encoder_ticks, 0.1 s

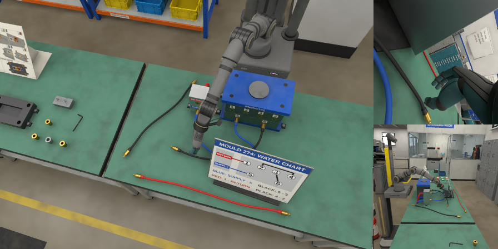R joints 21 54 6 64 -13 18 -15, 680 -193 83, 9 -29 -95, 100 3 8, 30, tips 12 18 104, 17 61 105, 3 61 105. Torso joints 582. Base. Camera 1066 -46 1268, -38 -16 -91, -25 97 -7
2285,2658,2120,2777,1895,2253,1879,30,12,18,104,17,61,105,3,61,105,582,0,0,2048

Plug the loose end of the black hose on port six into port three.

2286,2659,2121,2776,1895,2253,1878,30,12,18,104,17,61,105,4,61,105,582,0,-2,2047
